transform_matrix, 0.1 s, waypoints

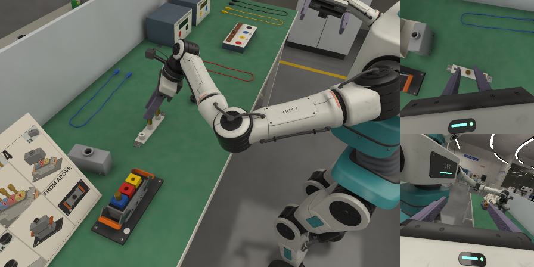R 341 -148 308, -33 94 -7, 93 33 14, 128. L 616 416 83, 35 33 -88, 67 -74 0, 40. Base. Camera 4 877 753, 45 -54 -71, -74 -67 4
right matrix: -0.154 0.933 -0.326 0.341 0.020 0.333 0.943 -0.148 0.988 0.139 -0.070 0.308; gripper: 0.128
left matrix: 0.650 0.675 0.350 0.616 0.591 -0.738 0.325 0.416 0.478 -0.005 -0.879 0.083; gripper: 0.040
base: 0.000 0.000 0.000

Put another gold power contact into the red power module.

right matrix: -0.154 0.933 -0.326 0.340 0.020 0.333 0.943 -0.149 0.988 0.139 -0.070 0.308
left matrix: 0.649 0.675 0.350 0.615 0.592 -0.737 0.324 0.416 0.477 -0.003 -0.879 0.082
